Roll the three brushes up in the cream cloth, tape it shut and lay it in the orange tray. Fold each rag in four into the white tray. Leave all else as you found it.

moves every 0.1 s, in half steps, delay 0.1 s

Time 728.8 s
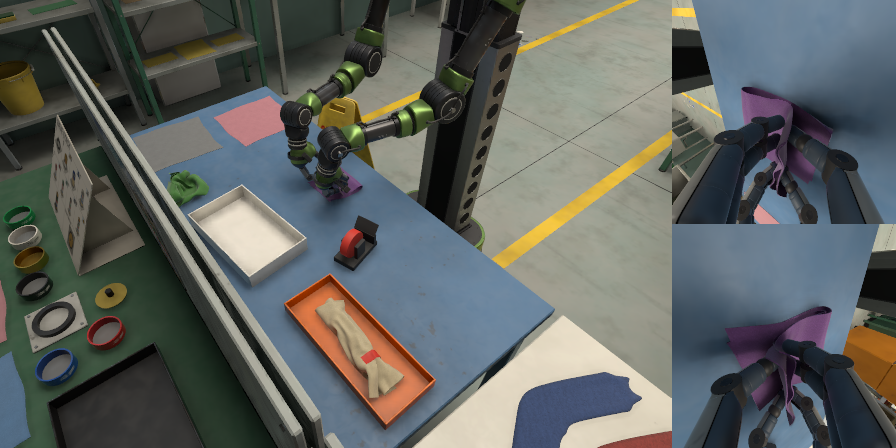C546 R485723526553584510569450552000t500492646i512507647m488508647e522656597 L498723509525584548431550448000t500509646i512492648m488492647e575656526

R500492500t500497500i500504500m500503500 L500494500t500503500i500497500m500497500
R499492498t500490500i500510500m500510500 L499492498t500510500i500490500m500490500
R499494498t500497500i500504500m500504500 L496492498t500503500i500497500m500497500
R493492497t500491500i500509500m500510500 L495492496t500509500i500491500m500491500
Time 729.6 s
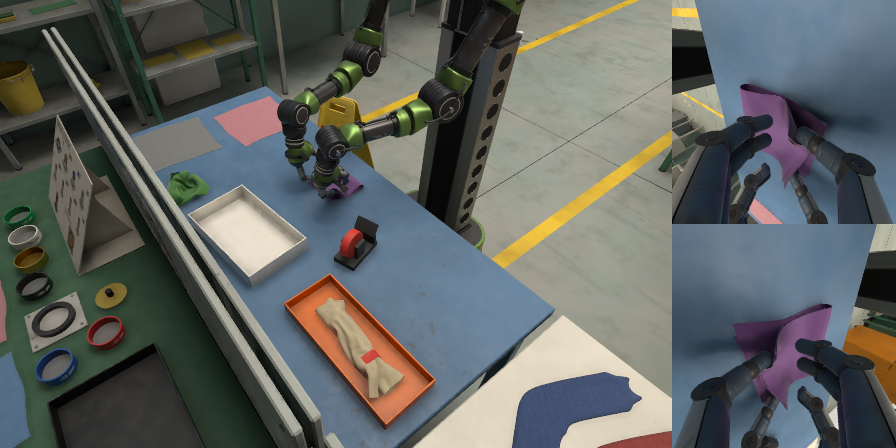C546 R483721525553584510569450552026t500478645i512521646m488521647e520655596 L496721508525584548431550448025t500522646i512480647m488480647e573655524

R468474487 L476474477
R469466489 L478466476
R471460492 L482460478
R481468496 L489468486
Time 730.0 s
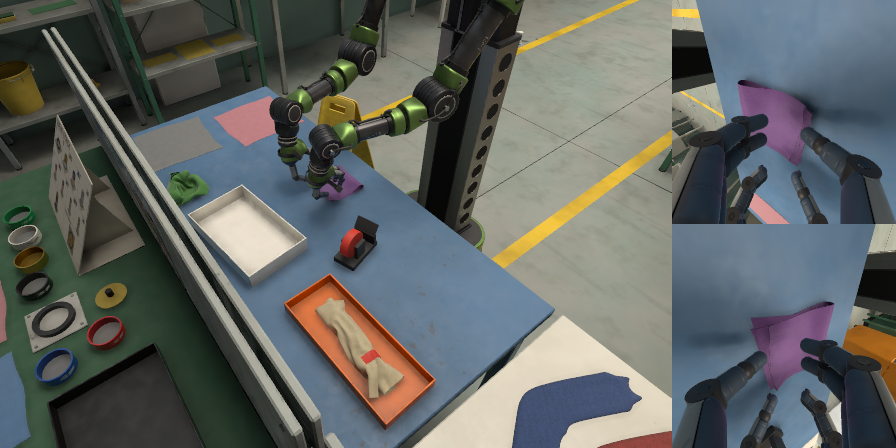C546 R478718523553584510569450552036t500473645i512526646m488526647e516652593 L492718504525584548431550448036t500527646i512475647m488474647e569652522

R492480498 L496480493
hold
hold
L501498502
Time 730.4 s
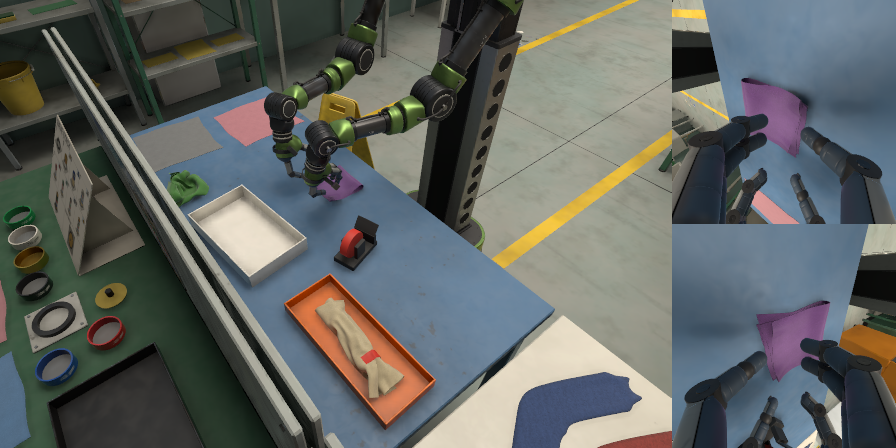C546 R475713522553584510569450552036t500473645i512526646m488526647e514651591 L490713502525584548431550448036t500527646i512474647m488474647e567651520

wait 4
L502498503
hold
hold
hold
R503496508499500503500 L503496501498498501500
R504494514497500507500t500499500i500501500m500501500 L506494501495494503500
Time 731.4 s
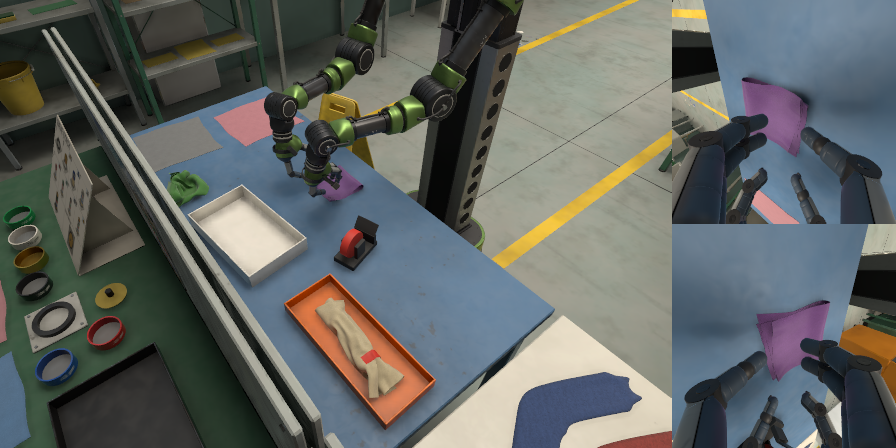C546 R475713522553584510569450552036t500473645i512526646m488526647e514651591 L490713502525584548431550448036t500527646i512474647m488474647e567651521

R508492528494500513500 L509492504490488504500
R513490539492500521500i500502500m500502500 L513488506485482507500t500501500i500499500
R516484551489500528500t500499500 L516486506481476507500
R519482559487502532500t500498500m500502500 L516484506478472509500
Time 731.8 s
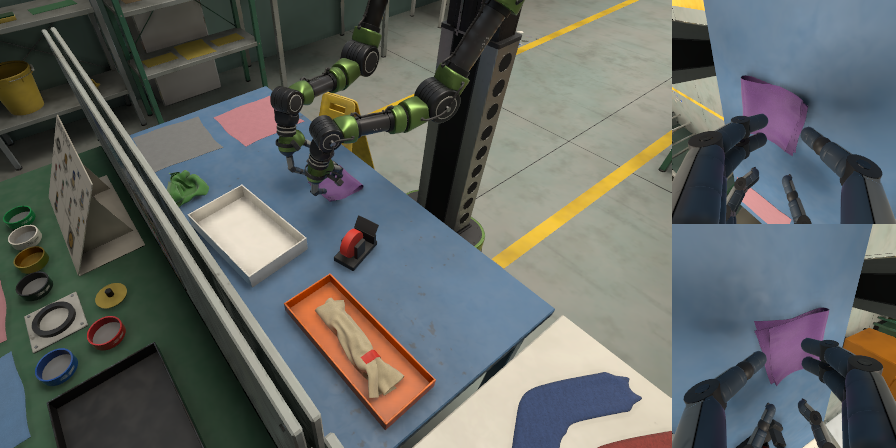C546 R476712527545589507573459554038t500472645i512527646m488527647e519655597 L491712502519587545434545440036t500527646i512474647m488474647e571653523

R521482563486502535500i500501500 L516484506478470509500
R523484563486500535500t500498500i500502500m500502500 L515486509478470509500i500499500m500499500
R527488561489500535500 L515490509480468506500
R531492556488500534500t500498500i500502500m500502500 L515492512481468503500
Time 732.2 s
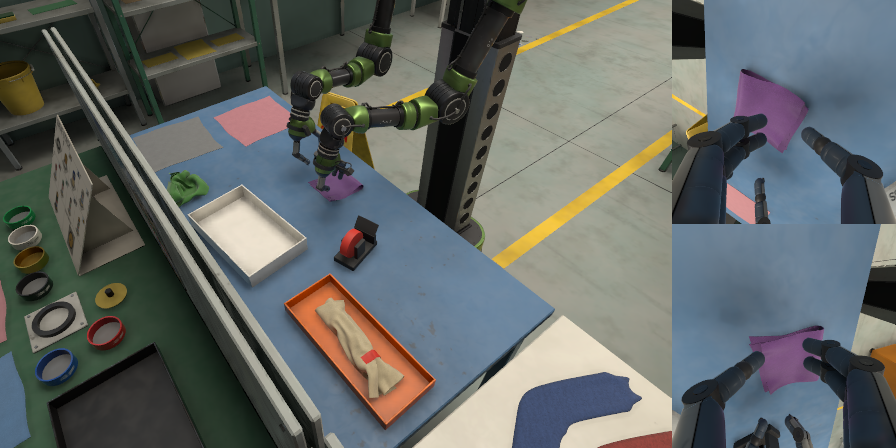C546 R478709537526596499580479556042t500470645i512529646m488529647e532663611 L494710503507593535444533424038t500528646i512473647m488474647e579658528

R538496552486502535500 L513496513481466500500
R543498549486502535500t500498500i500502500m500502500 L512498516482466497500m500499500
R548500546486502535500 L512500519482464497500
R549502544486502535500t500498500i500502500m500502500 L512502519483464496500
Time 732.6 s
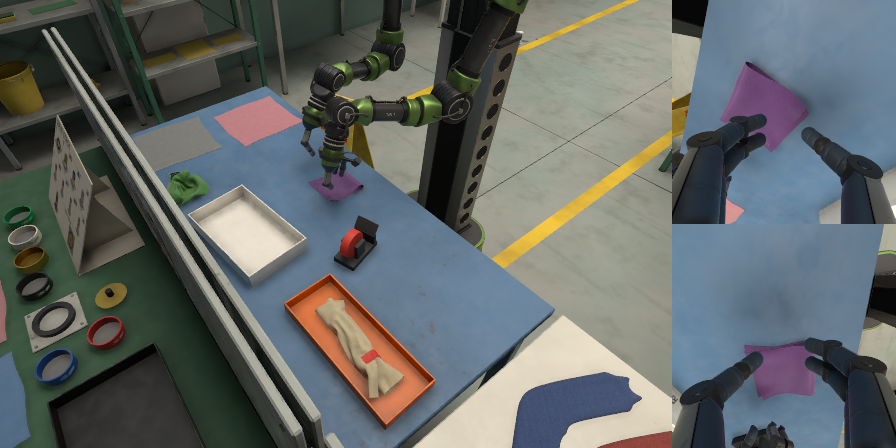C546 R484709545506599491583500556045t500468645i512531646m488531647e545666627 L495709505501597525461523411038t500528646i512473647m488473647e584661532

R550504542486500535500t500499500 L511504521485464495500
R550506542486500535500t500498500i500502500m500502500 L510504520485464495500t500501500i500499500
R550506542486500535500 L510504520485464495500
R552506541486502535500t500498500i500502500m500502500 L510504520485464495500
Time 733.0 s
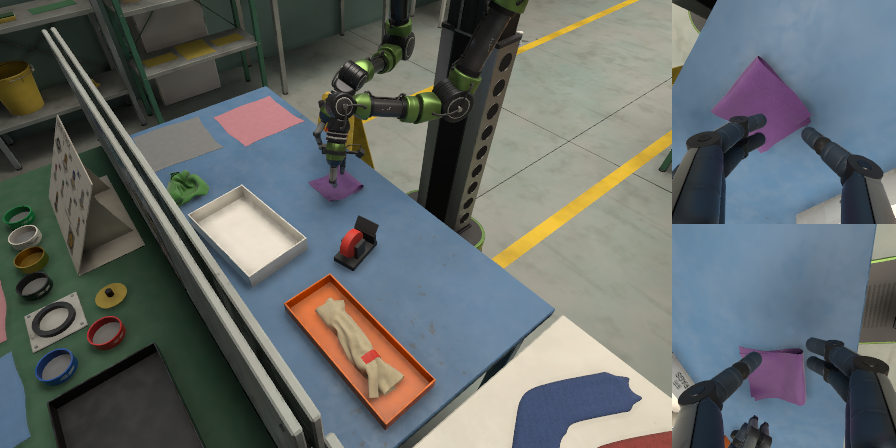C546 R492709553486597483581522555049t500467645i512532646m488532647e556665644 L497710508499599516481516403039t500528646i512473647m488472647e585661535

R553508540485502533500 L508506521486464497500
R555512539485500533500t500498500i500502500m500502500 L508508521488466496500
R558514536484500534500 L508510521488468496500
R561518533481498533500t500498500i500502500m500502500 L507512519491470496500
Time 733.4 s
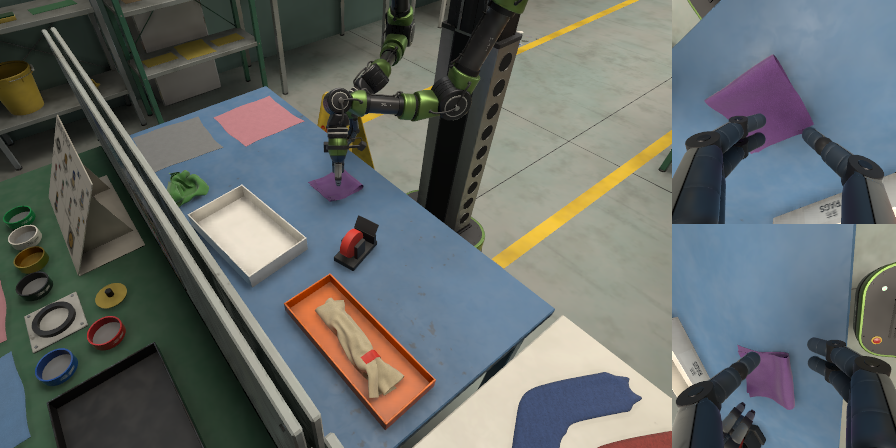C546 R499711558469592476576539552051t500465645i512534646m488534647e560661662 L498711511498600509500509400040t500529646i512472647m488472647e584661538

R563522529479498534500 L506516520492472498500
R564524523478496533500t500498500i500502500m500502500 L506518520493474497500
R565526520476496534500m500502500 L506520520494474499500
R566528518475496532500t500498500i500503500m500503500 L506522520496476498500
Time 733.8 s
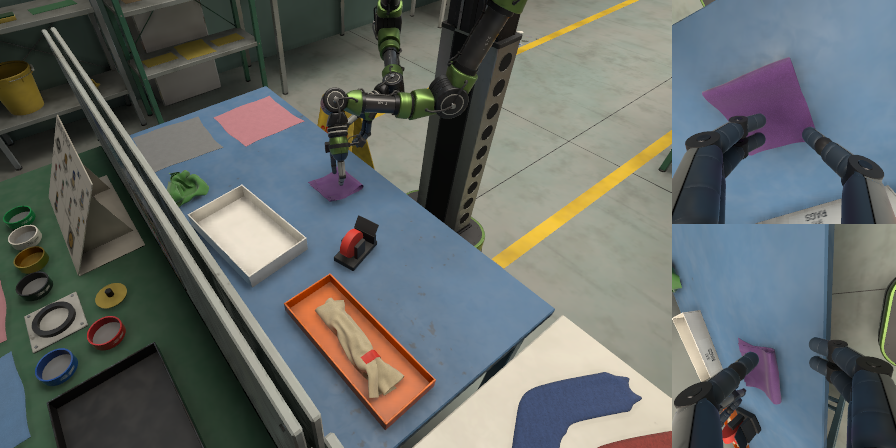C546 R509714564452581466566559547055t500463645i512535646m488535647e549656674 L499714514499600503517503402040t500529646i512472647m488472647e582661539

R566532515477498531500m500502500 L506522517497478499500
R565536509479498527500 L505524516497482499500
R560542502482498523500 L505526511497484499500
R556548495483498522500 L504528510497488499500
